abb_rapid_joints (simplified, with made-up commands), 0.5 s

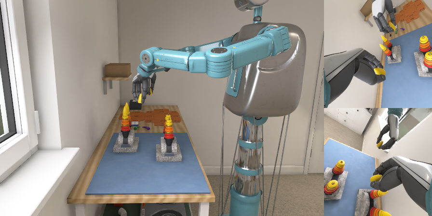R joints 75 25 -76 77 83 -57 -14, 545 -51 344, 0 0 -100, 48 88 0, 17, tips 16 31 124, 24 64 125, 6 62 125. L joints 72 32 -68 71 84 -60 -22, 581 144 342, 0 0 -100, -58 81 0, 16, tips 14 -28 124, 23 -59 126, 6 -59 125. Torso joints 484. Base. Camera 514 1286 573, -3 -97 -23, -100 2 1
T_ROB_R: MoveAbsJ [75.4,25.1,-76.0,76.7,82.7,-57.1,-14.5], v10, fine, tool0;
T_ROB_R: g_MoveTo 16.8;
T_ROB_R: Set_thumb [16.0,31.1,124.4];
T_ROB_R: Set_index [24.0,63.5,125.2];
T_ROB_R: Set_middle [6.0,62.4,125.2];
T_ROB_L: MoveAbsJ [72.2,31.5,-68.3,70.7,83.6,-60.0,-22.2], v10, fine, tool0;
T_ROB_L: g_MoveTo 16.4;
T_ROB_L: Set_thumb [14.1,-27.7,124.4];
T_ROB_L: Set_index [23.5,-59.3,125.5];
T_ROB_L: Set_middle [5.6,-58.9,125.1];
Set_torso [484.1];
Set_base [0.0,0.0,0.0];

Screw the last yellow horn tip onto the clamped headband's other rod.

T_ROB_R: MoveAbsJ [71.3,23.3,-71.1,74.3,79.8,-59.6,-16.8], v150, fine, tool0;
T_ROB_R: g_MoveTo 2.2;
T_ROB_R: Set_thumb [17.3,42.3,121.3];
T_ROB_R: Set_index [23.0,57.7,123.4];
T_ROB_R: Set_middle [5.7,56.4,122.9];
T_ROB_L: MoveAbsJ [68.6,29.5,-63.5,68.3,80.5,-61.8,-24.2], v150, fine, tool0;
T_ROB_L: g_MoveTo 1.8;
T_ROB_L: Set_thumb [15.3,-42.8,120.0];
T_ROB_L: Set_index [21.7,-49.6,122.3];
T_ROB_L: Set_middle [5.5,-53.7,122.9];
Set_torso [537.5];
